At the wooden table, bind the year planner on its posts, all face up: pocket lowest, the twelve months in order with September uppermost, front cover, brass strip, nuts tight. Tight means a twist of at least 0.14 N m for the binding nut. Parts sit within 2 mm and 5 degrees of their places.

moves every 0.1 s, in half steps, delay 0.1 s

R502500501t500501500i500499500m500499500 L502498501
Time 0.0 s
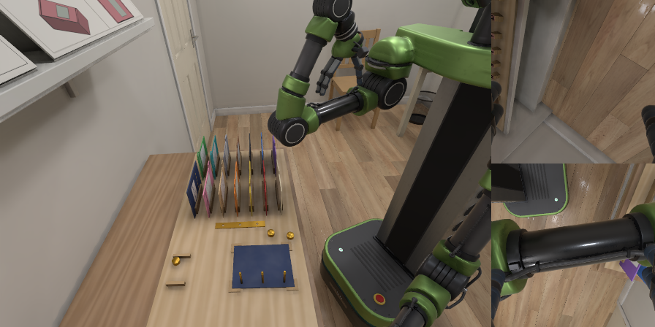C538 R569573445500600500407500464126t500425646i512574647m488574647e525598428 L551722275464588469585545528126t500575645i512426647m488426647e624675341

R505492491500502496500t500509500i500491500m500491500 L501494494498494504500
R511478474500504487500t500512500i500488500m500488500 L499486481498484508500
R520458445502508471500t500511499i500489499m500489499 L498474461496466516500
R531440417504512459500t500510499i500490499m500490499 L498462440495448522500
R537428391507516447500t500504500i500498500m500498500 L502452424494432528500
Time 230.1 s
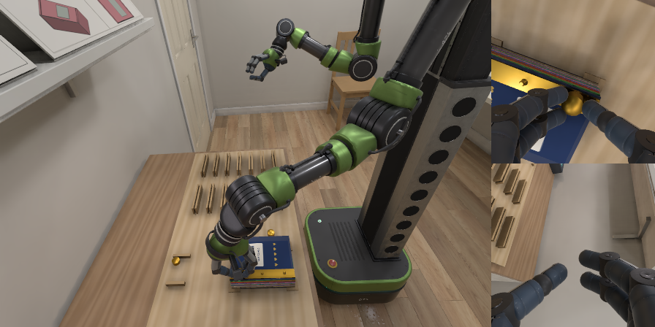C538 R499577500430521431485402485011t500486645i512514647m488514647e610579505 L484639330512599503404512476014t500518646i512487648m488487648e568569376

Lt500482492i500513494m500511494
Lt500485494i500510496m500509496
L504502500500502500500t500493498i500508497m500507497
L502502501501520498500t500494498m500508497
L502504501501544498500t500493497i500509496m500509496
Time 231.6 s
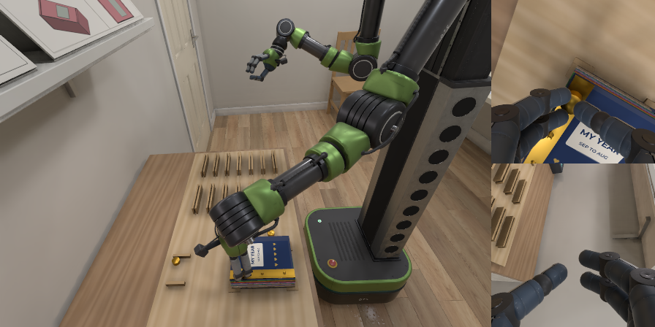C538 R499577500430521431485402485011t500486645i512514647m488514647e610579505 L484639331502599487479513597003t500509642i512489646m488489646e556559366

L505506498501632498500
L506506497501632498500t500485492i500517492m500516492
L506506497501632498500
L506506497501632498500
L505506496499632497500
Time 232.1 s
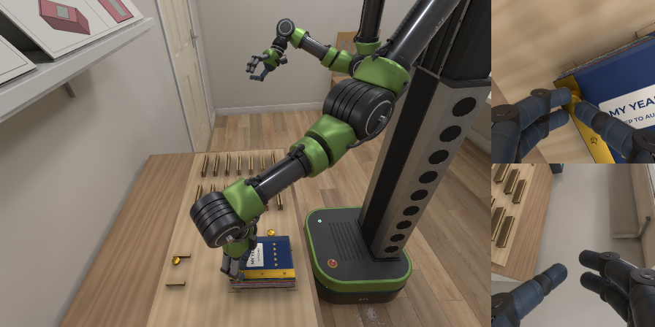C538 R499577500430521431485402485011t500486645i512514647m488514647e610579505 L485639331491599490567513573003t500510642i512490646m488489646e548553365

L505506496499632497500
L503506495499632497500
L503506495499632497500
L500506496498632499500
L500506496498632499500
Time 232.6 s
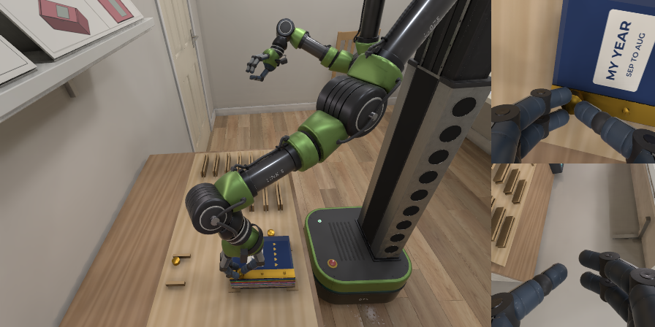C538 R499577500430521431485402485011t500486645i512514647m488514647e610579505 L485639330487599501599513497003t500510642i512490646m488490646e547554368

L500506496498632499500
L497506496496632498500
L497506496496632500500
L496506498497632501500
L496508498497632501500
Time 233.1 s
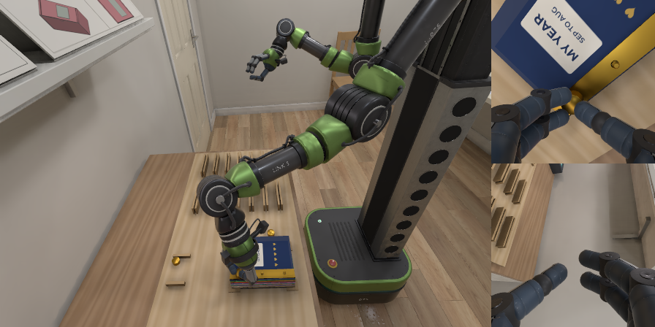C538 R499577500430521431485402485011t500486645i512514647m488514647e610579505 L485639329493599511555513418003t500510642i512490646m488490646e555561374

L496508498497632501500
L497508501497632501500
L497508501497630501500
L498508504499616502500
L501508503498594504500
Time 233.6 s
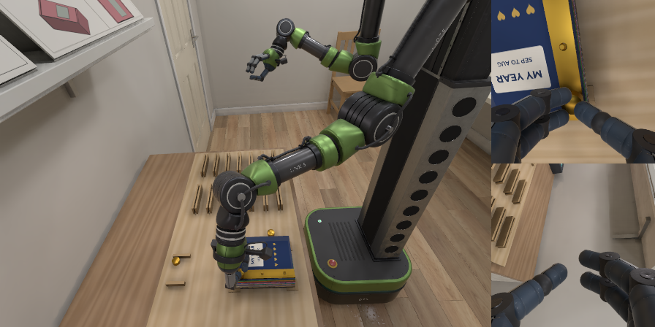C538 R499577500430521431485402485011t500486645i512514647m488514647e610579505 L484639329505599512465513407003t500510642i512490646m488489646e563567377

L501508503498562504500
hold
hold
hold
hold
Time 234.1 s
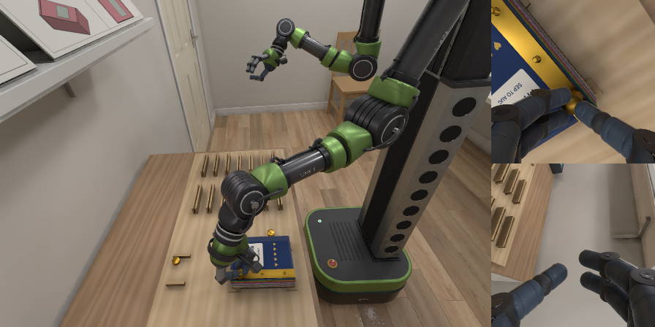C538 R499577500430521431485402485011t500486645i512514647m488514647e610579505 L484639330509599508429512431003t500510642i512490646m488490646e567569377

hold
L502506501t500486494i500514493m500513494
L504502502t500496499i500504497m500504497
L504498502t500508503i500494500m500494500
L504494502500496500500t500512504i500490501m500490501
L504488502500476500500t500514504i500489501m500489501
L503486499500448500500t500511503i500493501m500494501
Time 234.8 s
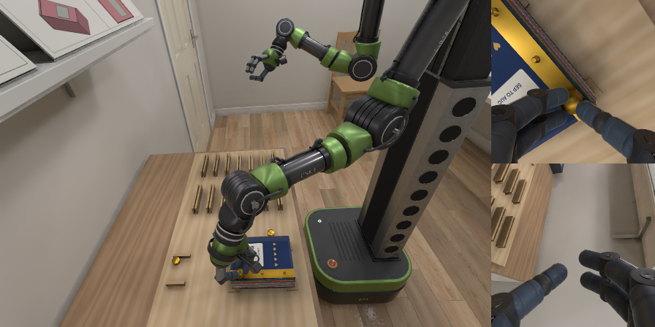C538 R498577500430521431485402485011t500486645i512514647m488514647e610579505 L484639330509599508430512430017t500517645i512484646m488483646e567569378

L504486497500410500500t500503500i500498500
L504490497500380500500t500499499
L504494497500362500500t500498499
L504496497500352500500
L505496498498350499500
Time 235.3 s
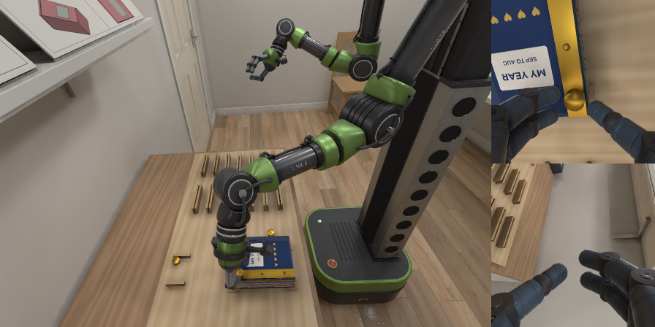C538 R499577500430521431485402485011t500486645i512514647m488514647e610579505 L484637330502599513485513402026t500522645i512479647m488479647e563567377

L507498499498350499500
L508498502498350499500
L507498504499350497500
L506496506501350498500
L504496505501350498500
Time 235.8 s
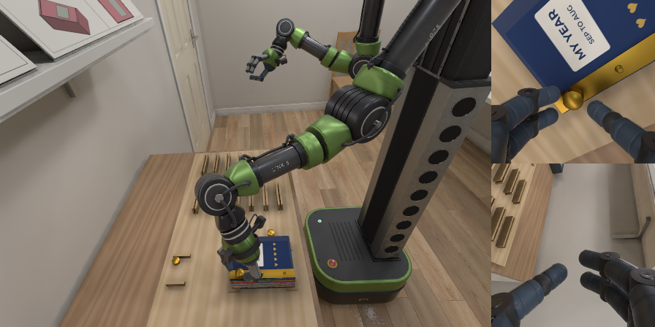C538 R499577500430521431485402485011t500486645i512514647m488514647e610579505 L485637330488599506586513451026t500522645i512479647m488479647e551558371

L503496506501350498500
L503496506503350499500
L503496506503350499500
L502498505503350499500
L500498504502348501500
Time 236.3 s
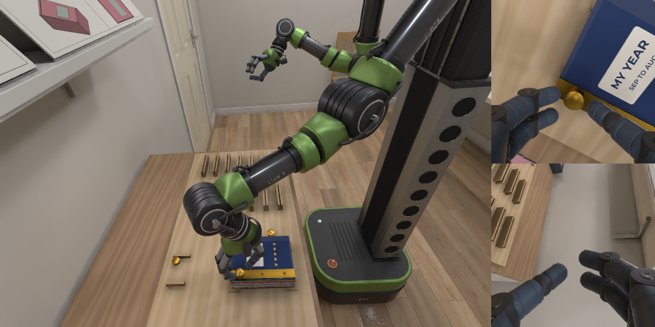C538 R499577500430521431485402485011t500486645i512514647m488514647e610579505 L485637330489599492583513554026t500522645i512479647m488479647e549554365

L497498505502348501500
L497498505502348501500
L495498504504350502500
L496498503501350503500
L497498501501350503500
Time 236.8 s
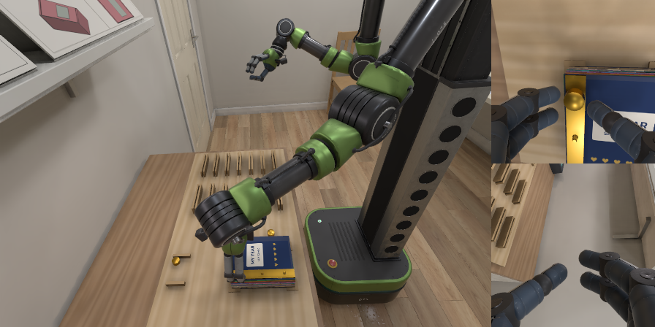C538 R499577500430521431485402485011t500486645i512514647m488514647e610579505 L484637331501599487500513599026t500522645i512479647m488479647e555558366

L498498499501350503500
L498500499500350504500
L499502497498350504500
L499504497498352504500
L501504498498368504500
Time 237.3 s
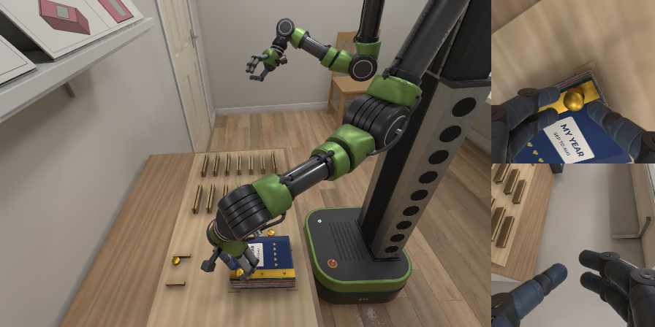C538 R499577500430521431485402485011t500486645i512514647m488514647e610579505 L484637330513599496407514535026t500522645i512479647m488479647e566567373

L501506498498392504500
L501508498498432504500
L502508501
L502506501
hold
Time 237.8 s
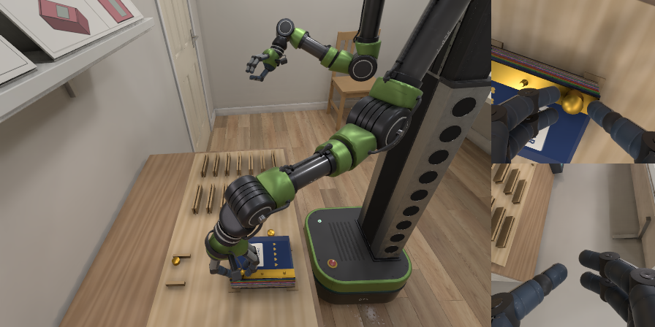C538 R499577500430521431485402485011t500486645i512514647m488514647e610579505 L484639330512599503404512477026t500522645i512479647m488479647e568569376

hold
hold
Lt500496500i500504500m500504500
Li500505500m500505500
Lt500495500i500505500m500505500
L502498501500498500500t500495500i500505500m500505500
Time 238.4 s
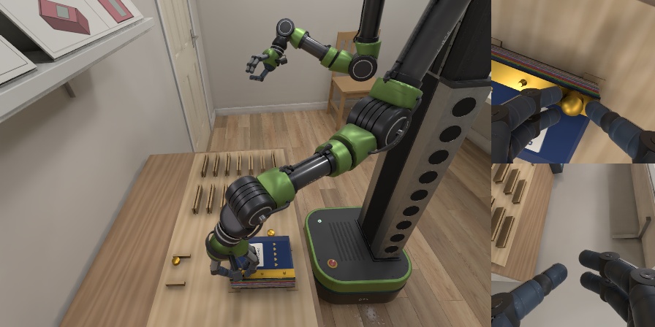C538 R499577500430521431485402485011t500486645i512514647m488514647e610579505 L484639330512599503404512476020t500519645i512482647m488482647e568569376

Lt500495500i500505500m500505500
Lt500501500i500505500m500505500
L504498502500504500500t500499499i500501499m500501499
L502498501500522500500t500490496i500507497m500507497
L500500500500546500500t500481491i500513494m500512494
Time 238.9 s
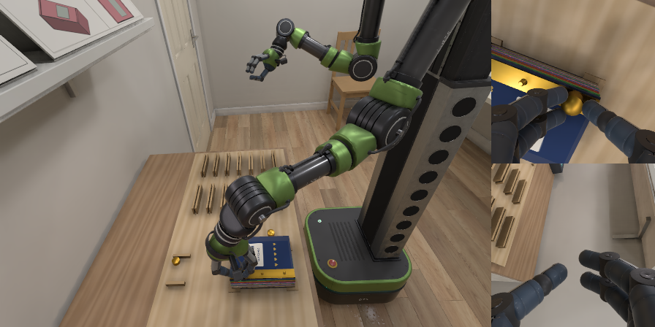C538 R499577500430521431485402485011t500486645i512514647m488514647e610579505 L484639330512599503404512476014t500517646i512487647m488486647e568569376

L501500503500578500500t500476489i500516493m500516493
L502502505500604500500t500485493i500511495m500512495
L503502506500622500500
L504502505500628500500t500488495i500512495
L506502506500630500500i500513494m500514494
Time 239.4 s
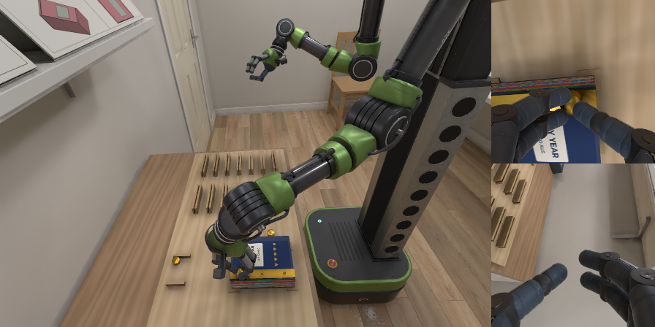C538 R499577500430521431485402485011t500486645i512514647m488514647e610579505 L483639330512599495406513531003t500508642i512489646m488488646e566567373

L507504504502632501500t500487494
L507504504503632499500
L506504501503632499500t500486493i500515493m500515493
L507506499501632498500
L507506499501632498500
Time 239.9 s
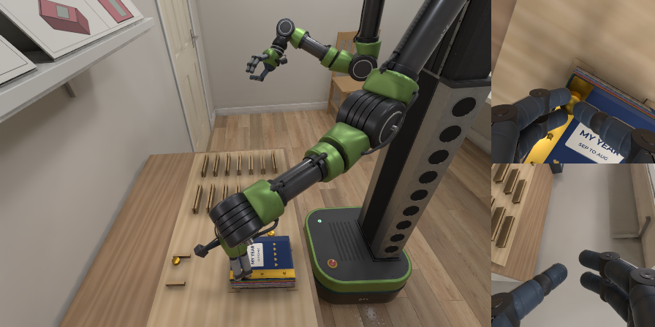C538 R499577500430521431485402485011t500486645i512514647m488514647e610579505 L484639331502599487479513597002t500508642i512489646m488488646e556559366

L508506498501632498500
L506506497501630498500
L506506497501630498500
L505506496499632497500
L505506496499632497500
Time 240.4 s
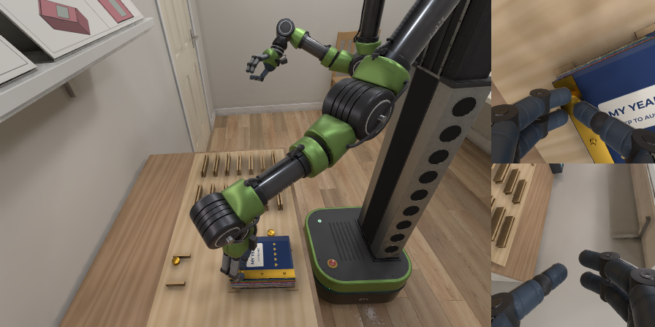C538 R499577500430521431485402485011t500486645i512514647m488514647e610579505 L485639331492599490560513579002t500509642i512490646m488489646e549553364

L504506493498632499500
L503506495498632499500
L501506494498632499500
L501506494498632499500
L498506495498632499500
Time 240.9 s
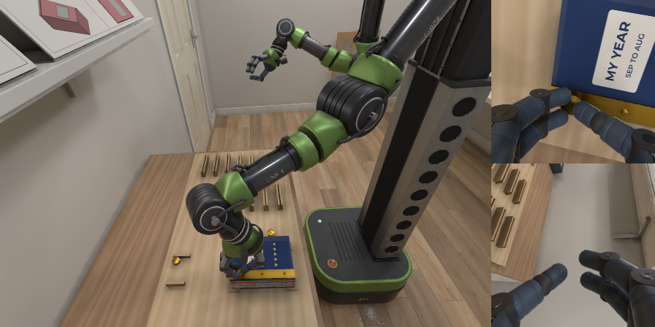C538 R499577500430521431485402485011t500486645i512514647m488514647e610579505 L485639330487599502598513488002t500509642i512490646m488489646e548555369

L498506495498632499500
L497506496497634501500
L497506496497634501500
L496506498497634501500
L496506500497634501500
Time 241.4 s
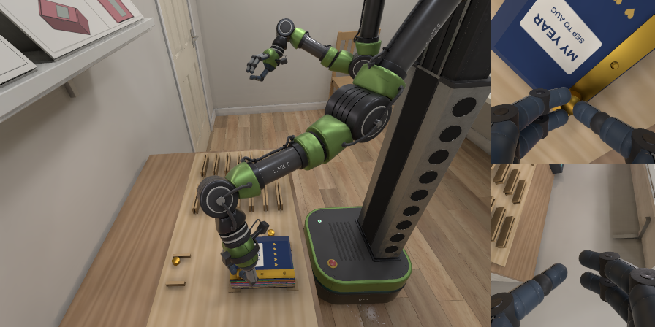C538 R499577500430521431485402485011t500486645i512514647m488514647e610579505 L485639329494599512548513413003t500509642i512489646m488489646e556563374

L497506501497634501500
L500506504497634501500
L502506505497630501500
L504506505497616501500
L507506504498596504500
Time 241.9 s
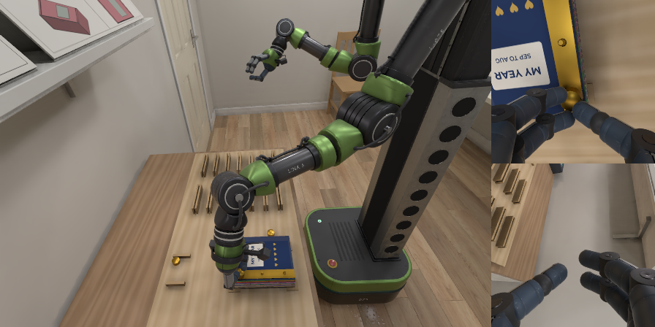C538 R498577500430521431485402485011t500486645i512514647m488514647e610579505 L483639329505599512465513407000t500508641i512486647m488496643e563567377

L506508501498562504500
hold
L505506503500512500500
hold
hold
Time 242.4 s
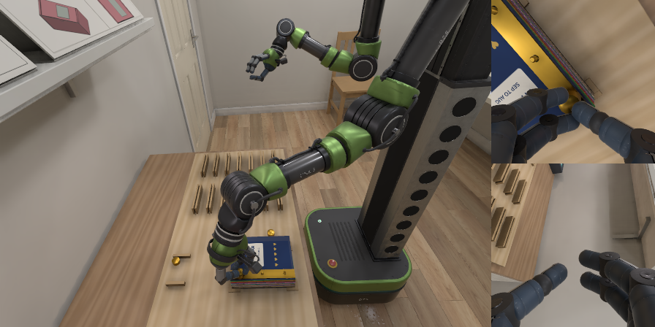C538 R499577500430521431485402485011t500486645i512514647m488514647e610579505 L484639329509599508429512430000t500508641i512487646m488500641e567569377

hold
L505504503t500489495i500515494m500501500
L505502503t500499500i500505497m500492503
L505498503t500511503i500495500m500482505
L505492503t500515504i500491501
L505482503t500517504i500489501m500477506
L505476503t500509502i500493501m500481505
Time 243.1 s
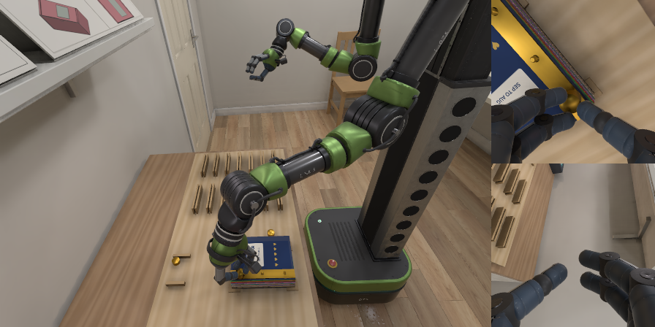C538 R499577500430521431485402485011t500486645i512514647m488514647e610579505 L484638329509599508429512431011t500516644i512484646m488491643e567569378

L502476501t500503500i500497500m500493501
Lt500499500m500499500
Lt500499500m500503500
Lm500502500
hold
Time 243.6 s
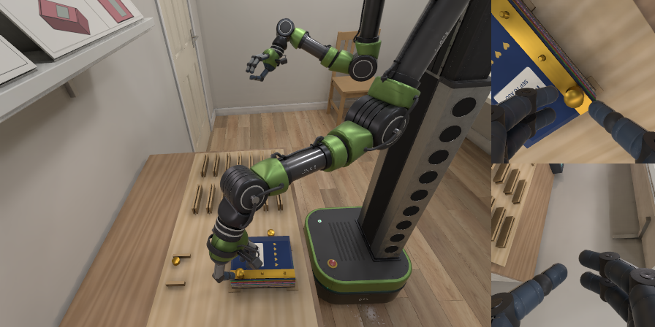C538 R499577500430521431485402485011t500486645i512514647m488514647e610579505 L484635330509599508429512431029t500523646i512478646m488477647e568569378

hold
L496494503499482502500
L490488506499460502500
L478480511499428502500
L470474514499404502500
L463470514500382504500
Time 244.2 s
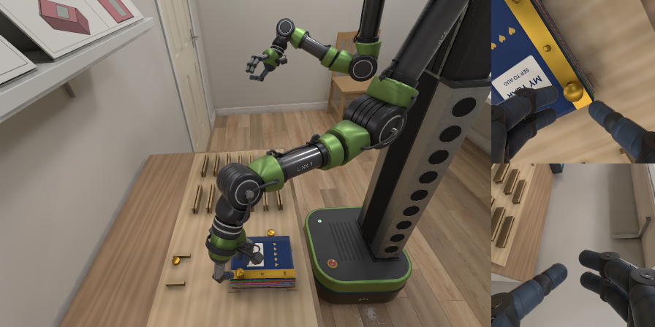C538 R499577500430521431485402485011t500486645i512514647m488514647e610579505 L482634331507599510444512418029t500523646i512478646m488478647e566568378

L460466515498372508500
L460464515498366508500
L459464517497364510500
L459464517500362509500
L459464517503364511500
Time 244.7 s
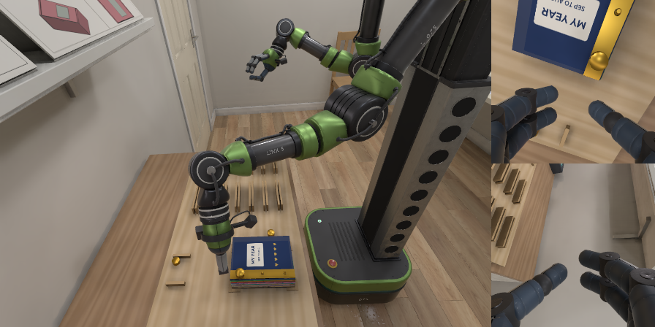C538 R499577500430521431485402485011t500486645i512514647m488514647e610579505 L473627334490599508539512409029t500523646i512478646m488478647e550559377

L460464515505364512500
L459464517507364513500
L459462517511364510500
L461462518513364509500
L462462516516364508500
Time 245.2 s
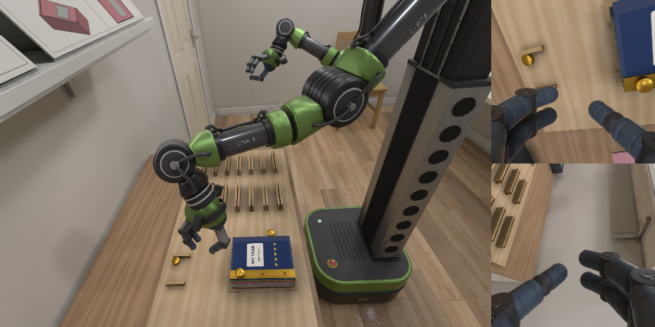C538 R499577500430521431485402485011t500486645i512514647m488514647e610579505 L464621337479598497594520474029t500523646i512477646m488478647e540549373

L461464518519364508500
L459464517520364504500
L458464516521364502500
L458462516521364500500
L459462517522364498500
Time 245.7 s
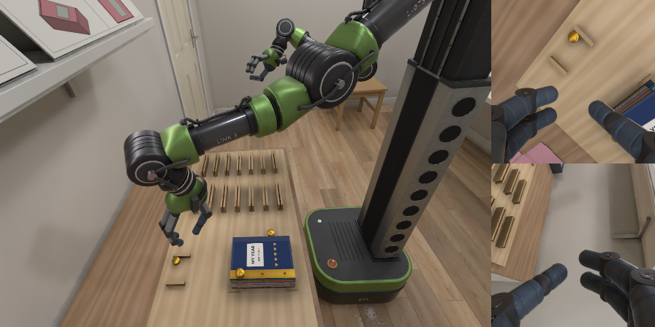C538 R499577500430521431485402485011t500486645i512514647m488514647e610579505 L455613341482598488572521566029t500523646i512477646m488478647e530535367

L457462518520364497500
L457464518517362498500
L457464518514362496500
L458466519511364497500
L457464518510368498500
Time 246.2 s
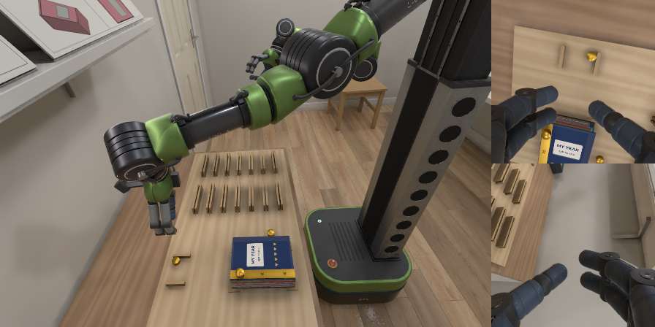C538 R499577500430521431485402485011t500486645i512514647m488514647e610579505 L446606344497599489483510598029t500523646i512477646m488478647e528531365

L461468518507374499500
L467472514504396500500
L476480512504420502500
L485488508502452501500
hold
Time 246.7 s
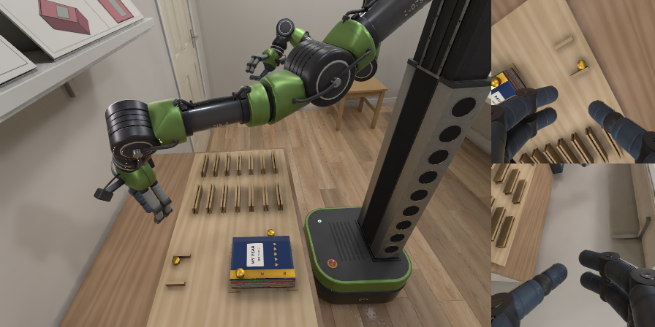C538 R499577500430521431485402485011t500486645i512514647m488514647e610579505 L438600347506600496416507553029t500523646i512477646m488478647e530536370

hold
L502496501499498502500
hold
hold
L504498500
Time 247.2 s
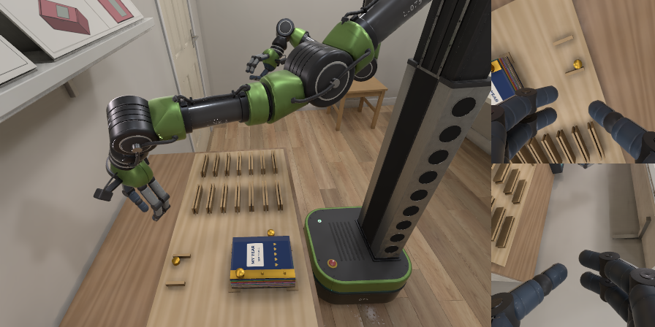C538 R499577500430521431485402485011t500486645i512514647m488514647e610579505 L436600347506600497411507544029t500523646i512477646m488478647e530537371

hold
R502502501 L504502500
R502510501e497512501 L504510502e496506500
R504522502e497524501 L504522502e496518500
R504538502e497540501 L504536502e496534500
R502550501e497548501 L502548501e496542500
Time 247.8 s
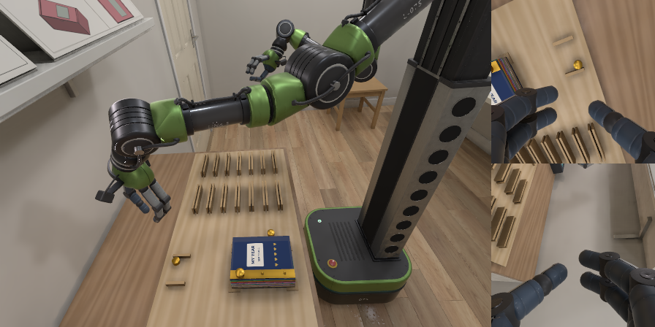C538 R499579500430521431485402485011t500486645i512514647m488514647e610580505 L437602347506600497411507544029t500523646i512477646m488478647e531539371

R502562501e500552500 L502560501e496546500
R502562501e500554500 L502560501e496546500
R502558501e500554500 L504556502e496548500
R502554501e497554501 L504552502e496548500
R502552501e497554501 L504552502e496548500
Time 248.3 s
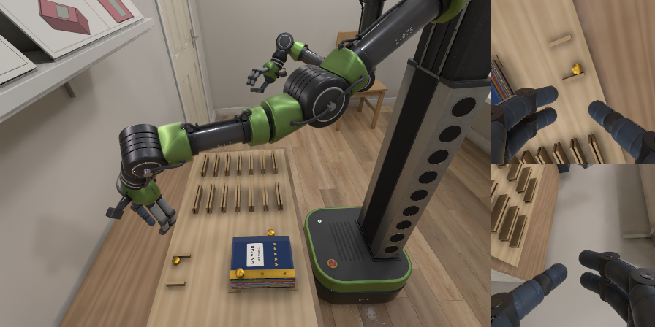C538 R499592500430521431485402485011t500486645i512514647m488514647e610593505 L437615347506600497411507544029t500523646i512477646m488478647e530551371

R504550502e497554501 L504550502e496548500
R504550502e497554501 L502550501e496548500
R502552501e497554501 L502550501e496550500
R502552501e496554503 L504550502e497550501
R502552501e496554503 L504550502e497548501
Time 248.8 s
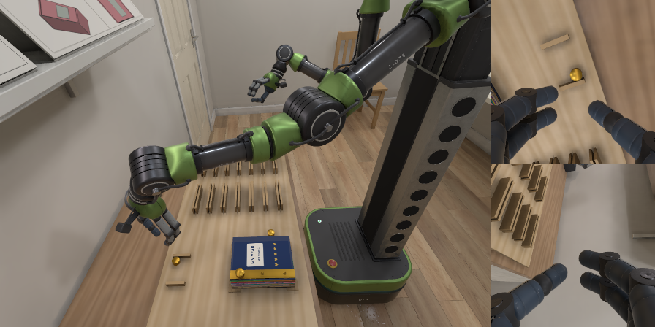C538 R499602500430521431485402485011t500486645i512514647m488514647e610602505 L437625347506600497411507544029t500523646i512477646m488478647e530560371

R502550501e496552503 L504548502e497548501
R502550501e497552501 L504548502e496546500
R502548501e497552501 L502548501e496546500
R502550501e497552501 L503550499e496546498
R502550501e496552503 L503548499e496548498
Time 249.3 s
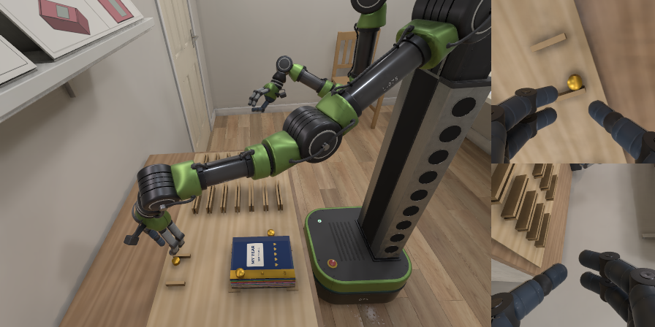C538 R499614500430521431485402485011t500486645i512514647m488514647e610615505 L437637347506600497411507544029t500523646i512477646m488478647e530573371

R502544501e495552502 L502542501e498550499
R502532501e492548502 L504530502e497544501
Re494530503 L504516502e497528501
hold
hold
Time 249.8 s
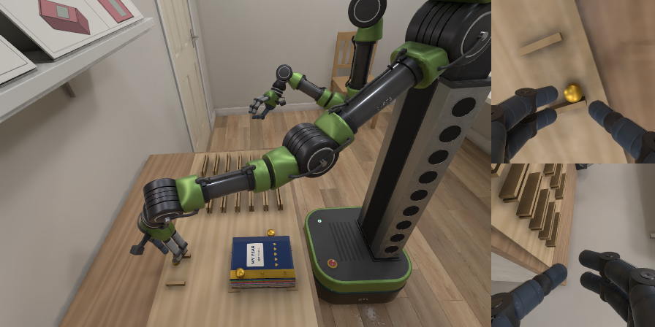C538 R498622500430521431485402485011t500486645i512514647m488514647e610623505 L437644347506600497411507544029t500523646i512477646m488478647e531581371

hold
L503512499
L503524499
L503532499
L503532499
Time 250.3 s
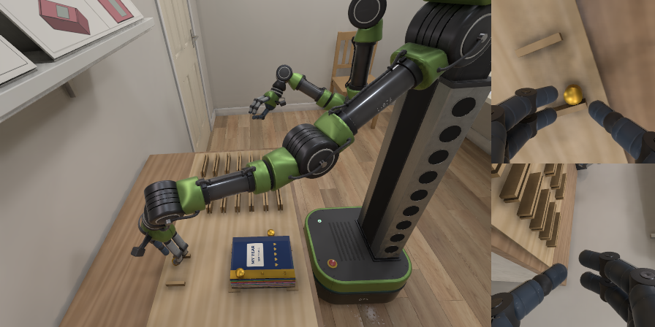C538 R499622500430521431485402485011t500486645i512514647m488514647e610623505 L437647347506600497411507544029t500523646i512477646m488478647e530581370

L503528499
L503524499
hold
hold
hold
